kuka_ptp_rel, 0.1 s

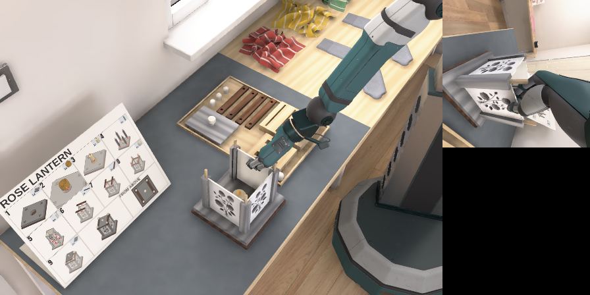R joints 60 61 90 -22 -49, 379 -597 161, -22 -55 -81, 92 -39 2, 1, tips 15 39 125, 24 55 126, 7 55 125. Torso joints 780. Base. Camera 1176 -466 1197, -61 -18 -77, -27 96 -1

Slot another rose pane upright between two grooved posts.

PTP_REL {A1 0.03, A2 0.16, A3 -0.16, A4 0.00, A5 -0.02}
GRIP(0.0)
